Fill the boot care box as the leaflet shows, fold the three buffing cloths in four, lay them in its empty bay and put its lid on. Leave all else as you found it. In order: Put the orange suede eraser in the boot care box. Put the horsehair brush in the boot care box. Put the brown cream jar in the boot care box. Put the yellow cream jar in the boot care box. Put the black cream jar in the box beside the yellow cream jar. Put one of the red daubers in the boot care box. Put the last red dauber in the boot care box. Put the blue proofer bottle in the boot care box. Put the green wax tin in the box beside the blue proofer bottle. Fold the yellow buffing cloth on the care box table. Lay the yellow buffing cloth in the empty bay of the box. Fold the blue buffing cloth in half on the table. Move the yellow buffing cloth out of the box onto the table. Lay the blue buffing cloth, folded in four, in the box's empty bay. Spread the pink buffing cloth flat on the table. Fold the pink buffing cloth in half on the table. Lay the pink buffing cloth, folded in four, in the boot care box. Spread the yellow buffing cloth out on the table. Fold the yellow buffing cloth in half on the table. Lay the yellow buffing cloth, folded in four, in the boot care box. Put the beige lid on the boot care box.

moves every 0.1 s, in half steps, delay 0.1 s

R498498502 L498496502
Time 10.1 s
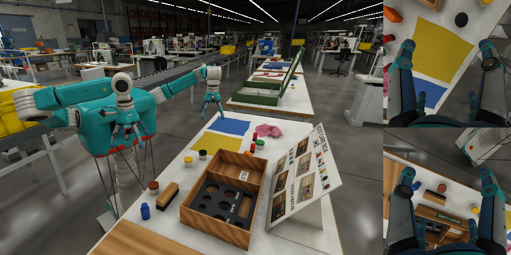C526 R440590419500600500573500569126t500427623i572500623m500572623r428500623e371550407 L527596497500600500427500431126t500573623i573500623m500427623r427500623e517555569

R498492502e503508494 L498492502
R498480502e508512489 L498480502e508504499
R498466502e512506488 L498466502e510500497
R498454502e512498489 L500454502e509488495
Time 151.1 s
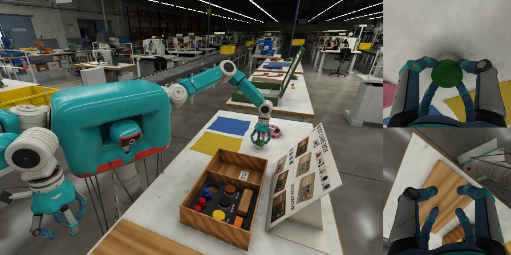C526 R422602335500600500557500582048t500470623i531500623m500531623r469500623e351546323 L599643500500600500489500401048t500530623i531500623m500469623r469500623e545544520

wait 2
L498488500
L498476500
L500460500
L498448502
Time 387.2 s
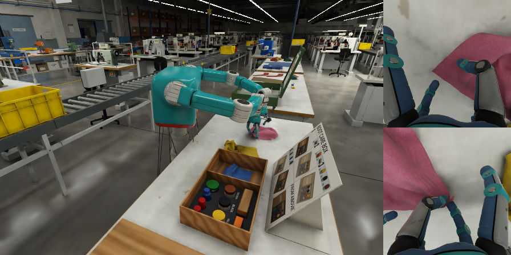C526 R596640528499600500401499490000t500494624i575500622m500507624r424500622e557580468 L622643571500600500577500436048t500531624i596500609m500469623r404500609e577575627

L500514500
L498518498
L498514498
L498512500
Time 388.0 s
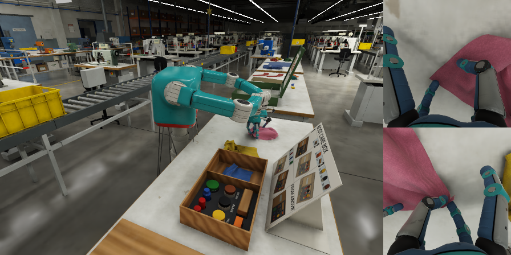C526 R596640528499600500401499490000t500494624i575500622m500507624r424500622e557580468 L622649571500600500577500436048t500530623i596500609m500469623r404500609e577578626

hold
Lt500494500m500505500
hold
hold
Lt500494500m500505500
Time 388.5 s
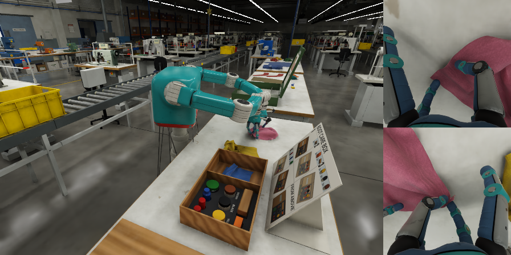C526 R596640528499600500401499490000t500494624i575500622m500507624r424500622e557580468 L622649571500600500577500436039t500525623i596500609m500473623r404500609e577578626

Lt500495500m500505500
Lt500495500m500505500
Lt500495500m500505500
Lt500495500m500505500
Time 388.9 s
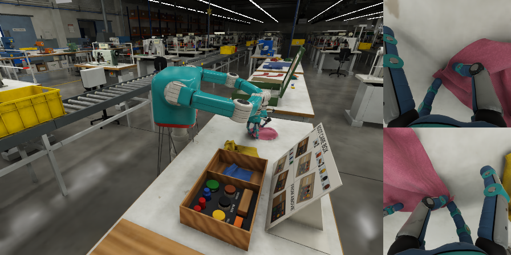C526 R596640528499600500401499490000t500494624i575500622m500507624r424500622e557580468 L622649571500600500577500436028t500519623i596500609m500478623r404500609e577578626

Lt500495500m500505500
Lt500495500m500505500
Lt500495500m500505500
Lt500495500m500505500
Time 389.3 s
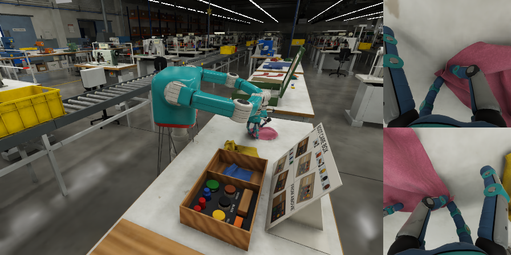C526 R596640528499600500401499490000t500494624i575500622m500507624r424500622e557580468 L622649571500600500577500436016t500513623i596500609m500484623r404500609e577578626

Lt500495500m500505500
Lt500495500m500505500
Lt500495500m500505500
Lt500495500m500505500
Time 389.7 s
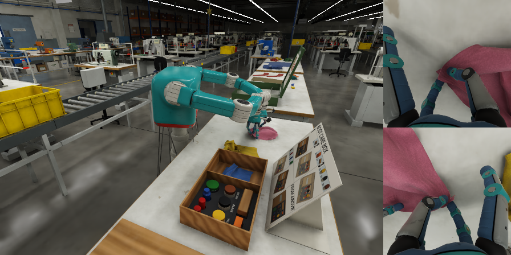C526 R596640528499600500401499490000t500494624i575500622m500507624r424500622e557580468 L622649571500600500577500436005t500507623i596500609m500489623r404500609e577578626

Lt500496500m500505500
Lt500495500m500506500
Lt500496499m500502499
Lt500493496i499500501m500509495
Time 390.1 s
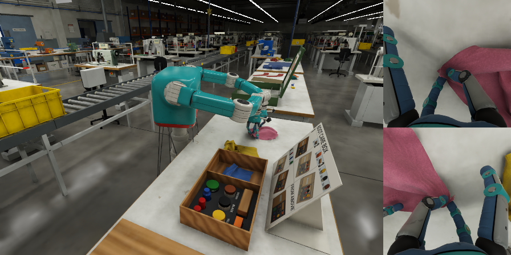C526 R596640528499600500401499490000t500494624i575500622m500507624r424500622e557580468 L622648571500600500577500436002t500505625i596500609m500490625r404500609e577578626

Lt500488493i495500504m500517491r503500503
Lt500486491m500521488r506500505
Li495500504r506500505
Li495500504r506500504
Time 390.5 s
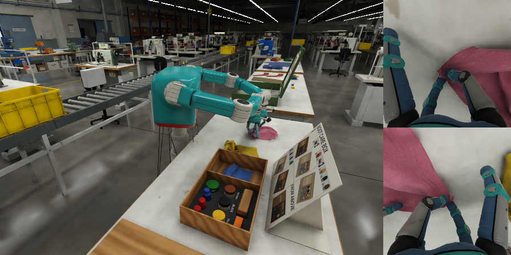C526 R596640528499600500401499490000t500494624i575500622m500507624r424500622e557580468 L622649571500600500577500436001t500505624i592500612m500491624r407500612e577578625

Li495500504r505500504
Li494500504r506500504
Li494500504r506500504
R498494500 L498498502500498500500i494500504
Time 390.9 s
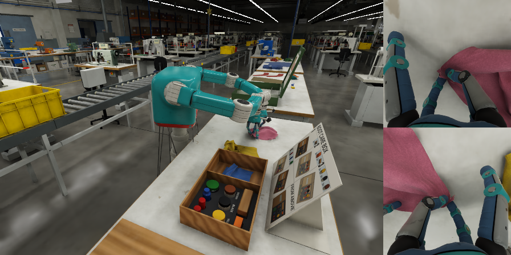C526 R596640528499600500401499490000t500494624i575500622m500507624r424500622e557580468 L622649571500600500577500436001t500505624i586500616m500491624r414500616e577578625

R500490498500502500500 L497494504i494500503r505500503
R502482498 L497484504500496500500i496500502r504500502
R502476498500504498500 L497472504500494500500
R504470501500506498500 L497464506498494500500i497500502r503500501
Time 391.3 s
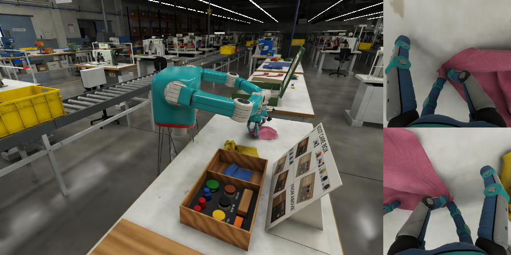C526 R596638528499600500400499491000t500494624i575500622m500507624r424500622e557579468 L622647571500600500578500438000t500505624i580500620m500491624r419500620e577578626

R510466503502506498500 L497458508498492500500i497500502r503500501
R515462508500506498500 L496454512500490498500i497500501r503500502
R519460511499508494500 L496456514500490498500i499500500r503500501
R522456513499508492500 L498454518498488498500
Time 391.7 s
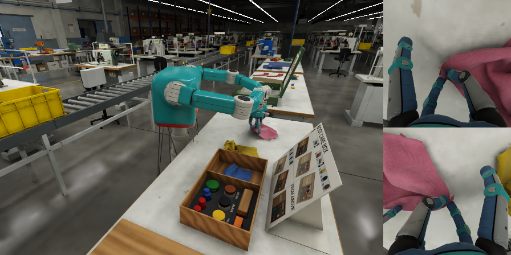C526 R599631529501600500400501496000t500493624i575500622m500507624r424500622e558576468 L621638573501600500582499443000t500505624i577500622m500491624r422500621e577573630

R524454515499508490500 L499452524499482496500i499500500
R526450518499510490500 L498448528497476492500
R528450518499510492500 L500446532497474492500
R526450518501508492500 L499442534497476492500
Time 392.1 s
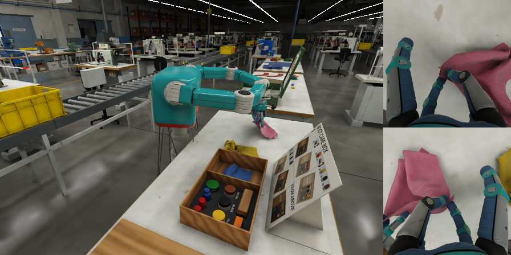C526 R606620532509600499400509504000t500493624i575500622m500507624r424500622e560569474 L622627580506600498590494457000t500505624i575500622m500491624r425500622e577566640

R524448515501508490500 L499442536497476492500
R523444509499508490500 L500440532497474492500
R522444505499504492500 L500440528497476492500
R520444503499502494500e500460512 L503436523497480492500
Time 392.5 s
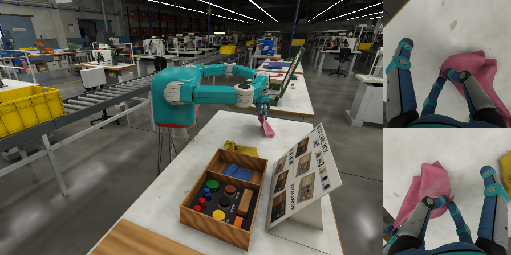C526 R612609535515599499402515509000t500493624i575500622m500507624r424500622e560563478 L622614587513599498596487475000t500505624i575500622m500491624r425500622e575559648

R518442500499502494500e500462512 L506434515499488492500e492462513
R517440496499502494500 L507434509499492494500e493458505
R515440496501502492500 L507432505499494494500
R513446496501502494500 L506436503499494494500
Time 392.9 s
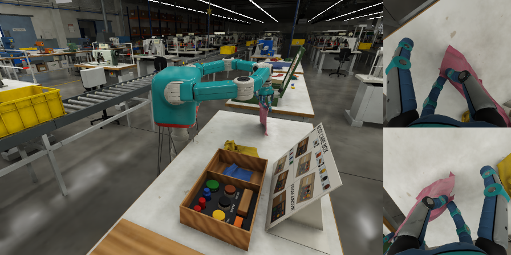C526 R616596534520598498403520510000t500493624i575500622m500507624r424500622e560555480 L624601589518598498597482482000t500505624i575500622m500491624r425500622e573551650

R513446496499502494500 L508436501497494492500
R513452496499502494500 L508440503497494492500
R510456497 L506446503499496494500
R508464497501500496500 L504454501499496496500
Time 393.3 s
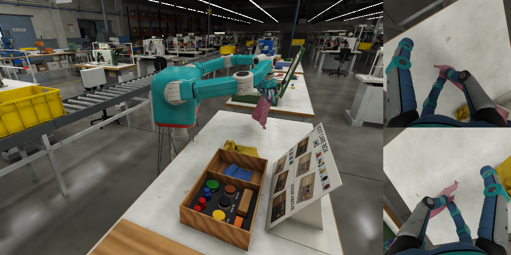C526 R619586533524597497403524511000t500493624i575500622m500507624r424500622e560550482 L626588589524597497596476487000t500505624i575500622m500491624r425500622e572545650

R506470499 L504464501
R504478499498502498500 L502472500500498498500
R502482500498502498500 L500478500501498496500
R500488500500500498500
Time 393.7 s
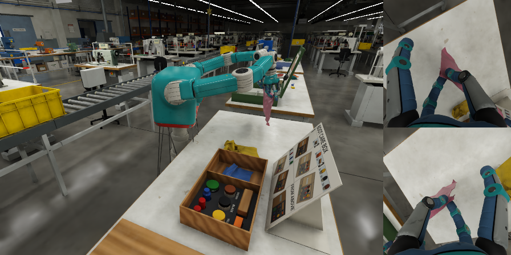C526 R621581533525597497404526512000t500493624i575500622m500507624r424500622e559547484 L627582590526597497596474489000t500505624i575500622m500491624r425500622e571543649

L498494500
L498496500
hold
hold
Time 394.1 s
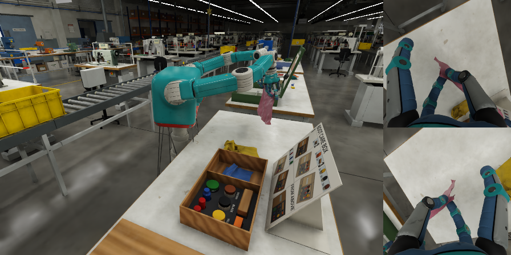C526 R621581533526597497404526512000t500493624i575500622m500507624r424500622e559547483 L627582590526597497596474489000t500505624i575500622m500491624r425500622e571542649

hold
hold
hold
hold
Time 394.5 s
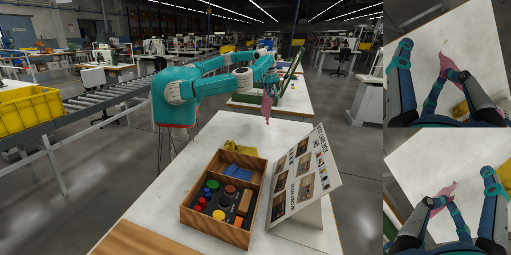C526 R621581533526597497404526512000t500493624i575500622m500507624r424500622e559547483 L627582590526597497596474489000t500505624i575500622m500491624r425500622e571542649

hold
hold
hold
hold
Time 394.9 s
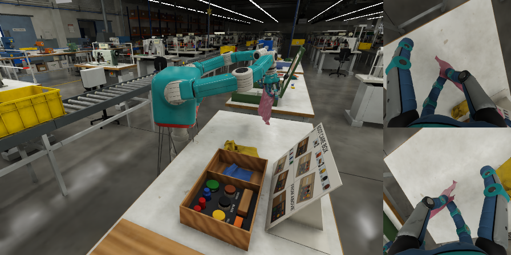C526 R621581533526597497404526512000t500493624i575500622m500507624r424500622e559547483 L627582590526597497596474489000t500505624i575500622m500491624r425500622e571542649

hold
hold
hold
hold
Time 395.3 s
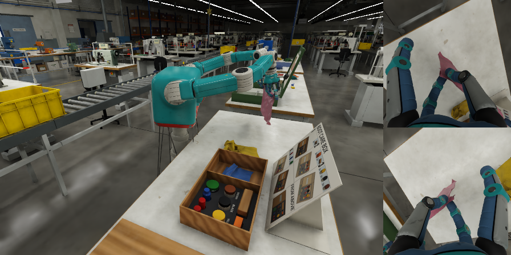C526 R621581533526597497404526512000t500493624i575500622m500507624r424500622e559547483 L627582590526597497596474489000t500505624i575500622m500491624r425500622e571542649

hold
hold
hold
hold
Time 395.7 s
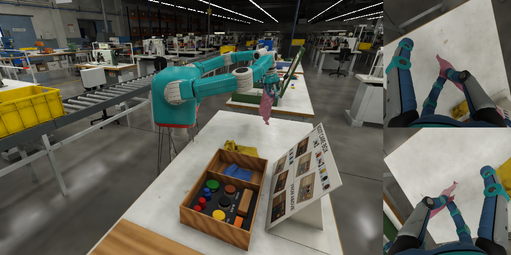C526 R621581533526597497404526512000t500493624i575500622m500507624r424500622e559547483 L627582590526597497596474489000t500505624i575500622m500491624r425500622e571542649

hold
hold
hold
hold
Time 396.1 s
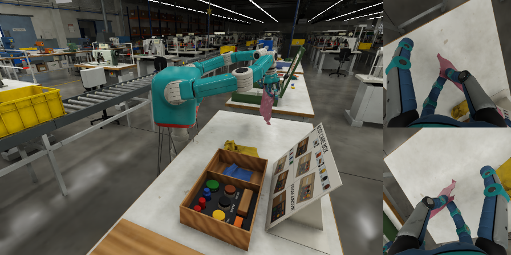C526 R621581533526597497404526512000t500493624i575500622m500507624r424500622e559547483 L627582590526597497596474489000t500505624i575500622m500491624r425500622e571542649

hold
hold
hold
hold
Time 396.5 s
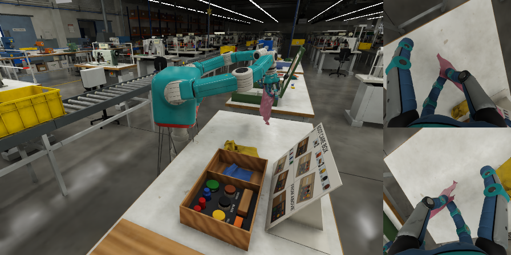C526 R621581533526597497404526512000t500493624i575500622m500507624r424500622e559547483 L627582590526597497596474489000t500505624i575500622m500491624r425500622e571542649

hold
hold
hold
hold
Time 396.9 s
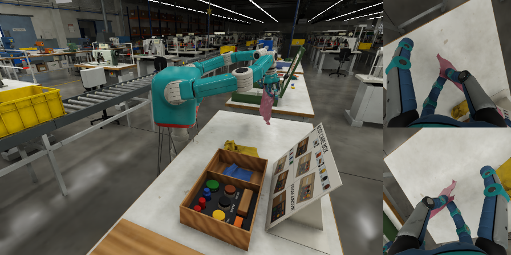C526 R621581533526597497404526512000t500493624i575500622m500507624r424500622e559547483 L627582590526597497596474489000t500505624i575500622m500491624r425500622e571542649

hold
R498502500 L498502500
R496510499 L498510500
R496518501 L496518499
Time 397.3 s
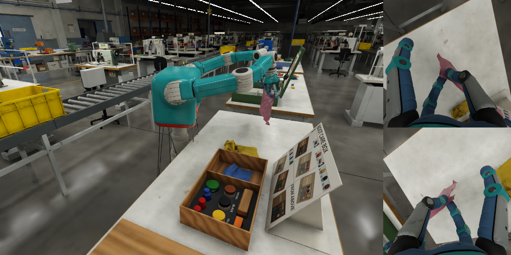C526 R621582533526597497404526512000t500493624i575500622m500507624r424500622e559547483 L627582590526596497596474489000t500505624i575500622m500491624r425500622e571542649

R494524501 L494524499
R490532503 L490532501498500500500
R486536502498500500500 L486536502
R475534503 L475532505
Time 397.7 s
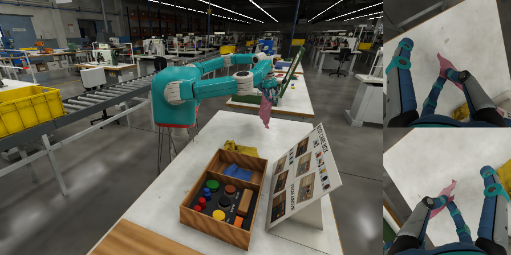C526 R619590533526597497404526511000t500493624i575500622m500507624r424500622e560552481 L626590589526596497596474489000t500505624i575500622m500491624r425500622e572546652

R465530503 L463526505
R459524504e496510471 L455522504
R455518504 L453518504
R455516506 L455518504
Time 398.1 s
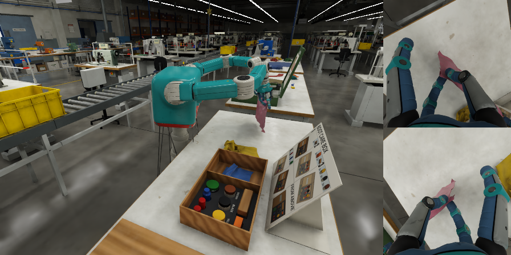C526 R612595534526597497404526511000t500493624i575500622m500507624r424500622e560554477 L618595590526596497596474489000t500505624i575500622m500491624r425500622e570548656

R453518506 L455520506500500502500
R453518504 L455518506
R455518504 L455518506
R455520506 L455520504
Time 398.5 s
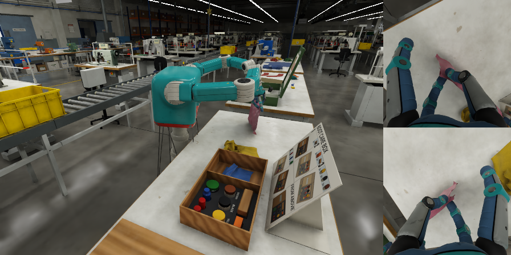C526 R603600535526597497404526511000t500493624i575500622m500507624r424500622e559557472 L609600592526597496596474489000t500505624i575500622m500491624r425500622e568549661

R455522506 L455522504
R455522506 L455520504
R457520504 L455520506
R457520504 L455522506
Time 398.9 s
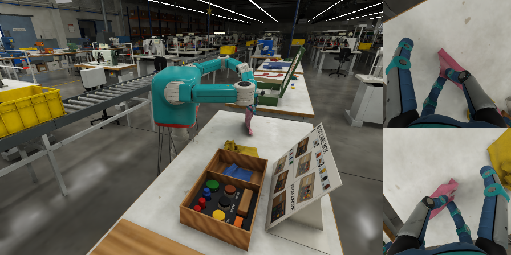C526 R593605536526597497404526511000t500493624i575500622m500507624r424500622e559560470 L599605592526597496596474489000t500505624i575500622m500491624r425500622e567551664

R455522506 L457522504
R455524506 L457522504
R457522504 L457522506
R459524504502500502500 L459524504501500504500
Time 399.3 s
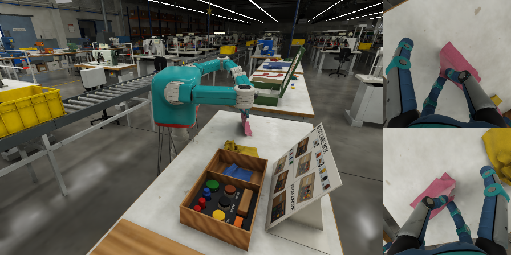C526 R583611538526597497404526511000t500493624i575500622m500507624r424500622e558564468 L589611594525597496596474489000t500505624i575500622m500491624r425500622e565553668

R461526505501500506500 L461526505501500506500e500508500
R463528505501500508500 L463526503501502508500e500510500
R465526505501500508500 L467524504501502508500e500510502
R471522504501500508500 L471522504501500506500
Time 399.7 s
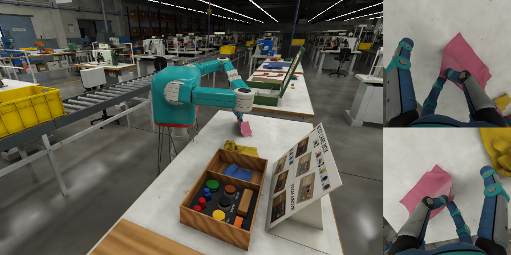C526 R575618539521598498403521511000t500493624i575500622m500507624r424500622e558568468 L581618595520598497597480488000t500505624i575500622m500491624r425500622e565555668

R478514501 L477516503499500504500
R484510502499500504500 L484512502499500504500
R488508502 L488506500
hold
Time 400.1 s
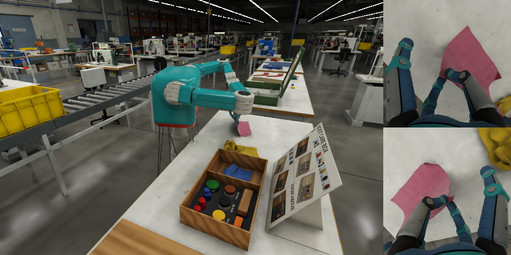C526 R571621539517598497402517511000t500493624i575500622m500507624r424500622e558570468 L578621595517598497598482488000t500505624i575500622m500491624r425500622e565557669

hold
L498498502
hold
hold
hold
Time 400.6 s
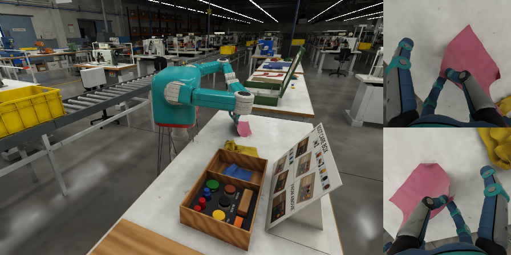C526 R571621539517598497402517511000t500493624i575500622m500507624r424500622e558571468 L577621595517598497598482488000t500505624i575500622m500491624r425500622e565557669

R502502500 L502502500
R504506499502500502500 L506506499502500502500
R508512497 L510512499
R514516498502502502500 L512516498501500504500
R516522498499502504500 L516522498501500504500
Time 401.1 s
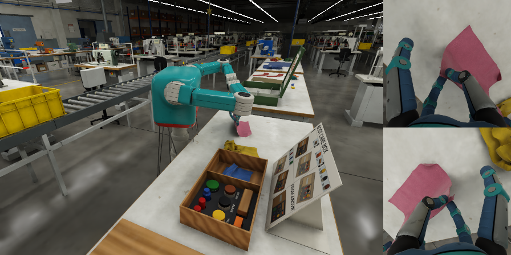C526 R573623539516599498402516512000t500493624i575500622m500507624r424500622e558572468 L579623595516599498598484488000t500505624i575500622m500491624r425500622e566559668

R518526499499500506500 L520526499501500504500
R521528497501500506500 L523528497501500506500
R523528497501500506500 L521528497501500506500
R523528497501500506500 L520528499499500506500
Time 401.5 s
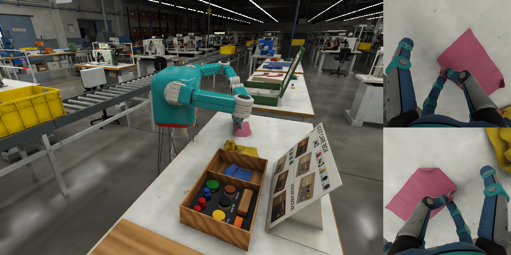C526 R576629538512599498401512512000t500493624i575500622m500507624r424500622e558575468 L583629595512599499599488488000t500505624i575500622m500491624r425500622e567562666

R521528497501500506500 L520528499499500506500
R516526498501500504500 L518526499501500506500
R514522498501500504500 L514522498501500504500
R512520500501500504500 L510520499499498504500
